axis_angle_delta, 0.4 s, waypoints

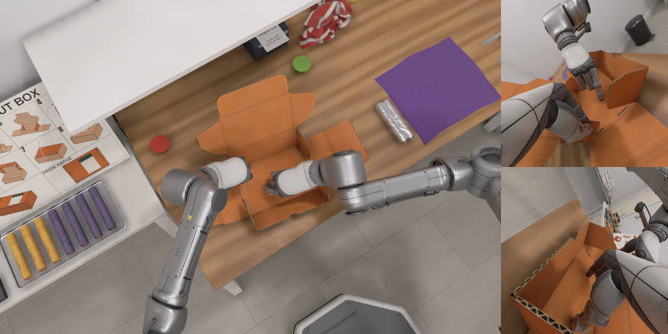R 623 -34 15, 45 -6 -89, 16 99 1, 58, tips 10 0 134, 13 101 135, 7 47 79, -11 43 70. L 688 72 54, 24 -14 -96, 18 98 -10, 0, tips 17 -42 134, 18 -55 136, 7 -48 69, -11 -46 60. Base. Camera 362 193 1136, 29 -14 -95, -53 -85 -3

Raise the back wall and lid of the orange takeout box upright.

right position: 0.2 -0.3 -1.5; rotation: -0.65 0.59 -0.48 1.9; gripper: 5.6; thumb: -0.1 0.2 0.0; index: 0.3 0.0 0.1; middle: 0.0 0.0 0.0; ring: 0.0 0.0 -0.1
left position: -1.4 0.3 -1.9; rotation: -0.25 -0.97 0.06 2.1; gripper: 0.0; thumb: 0.2 -1.7 -0.6; index: 0.3 1.7 -0.7; middle: 0.0 -0.1 -0.2; ring: 0.0 0.0 0.0
base: 0.0 0.0 0.0
